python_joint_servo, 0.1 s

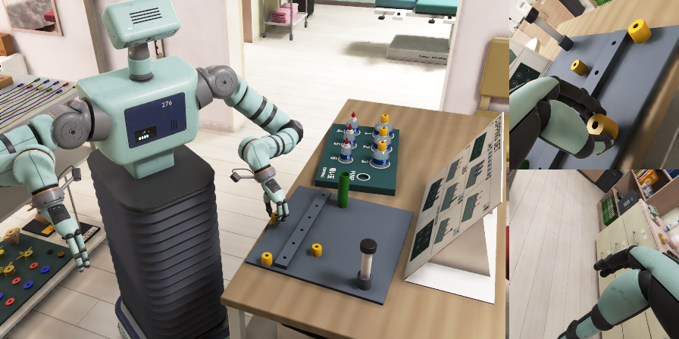R joints 13 87 11 127 100 -91 68, 428 -366 231, 0 0 -100, 100 0 0, 81, tips 13 -10 103, 18 89 104, 3 90 105. L joints 27 46 -37 134 56 -118 105, 406 190 44, 0 0 -100, -99 -12 0, 21, tips 13 -22 104, 20 -54 105, 6 -56 105. Torso joints 239. Base. Camera 1306 -507 925, -69 48 -53, 59 81 -3
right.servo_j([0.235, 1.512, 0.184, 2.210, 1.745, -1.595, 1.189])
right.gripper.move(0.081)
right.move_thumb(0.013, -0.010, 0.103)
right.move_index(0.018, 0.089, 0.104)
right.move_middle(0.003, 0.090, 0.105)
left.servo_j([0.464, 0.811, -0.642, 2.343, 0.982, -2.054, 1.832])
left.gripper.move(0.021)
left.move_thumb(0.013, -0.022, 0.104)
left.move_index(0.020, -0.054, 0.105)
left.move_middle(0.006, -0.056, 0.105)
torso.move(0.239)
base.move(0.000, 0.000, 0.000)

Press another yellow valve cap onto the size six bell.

right.servo_j([0.235, 1.512, 0.184, 2.211, 1.745, -1.595, 1.191])
left.servo_j([0.444, 0.898, -0.528, 2.379, 1.088, -2.065, 1.846])
left.gripper.move(0.006)
left.move_thumb(0.015, -0.036, 0.101)
left.move_index(0.019, -0.047, 0.104)
left.move_middle(0.005, -0.050, 0.103)
